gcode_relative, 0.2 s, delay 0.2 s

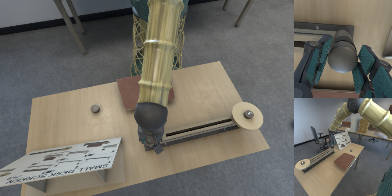R 898 -139 902, 1 0 -100, -6 -100 0, 44. Base. Camera 1043 -153 1507, -46 2 -89, 7 100 -1

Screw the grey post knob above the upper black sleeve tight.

G91 G1 X0.3 Y0.2 Z-0.1 A0.0 B0.0 C0.0 S51.9
